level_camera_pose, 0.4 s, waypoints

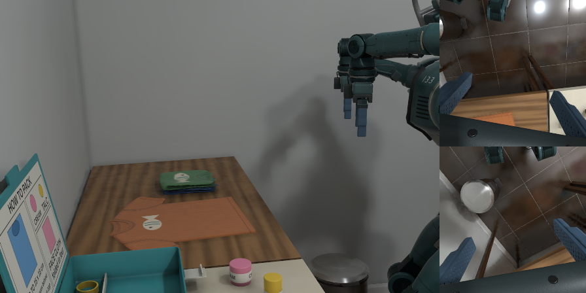R 412 312 1657, 0 100 0, -21 0 -98, 110. L 360 287 1304, 0 100 0, -21 0 -98, 110. Base. Camera 579, -1 24 97, 100 3 0
R603578664500600500479500402110 L590572576500600500479500402110 B500500500

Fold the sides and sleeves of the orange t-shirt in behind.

B518504497
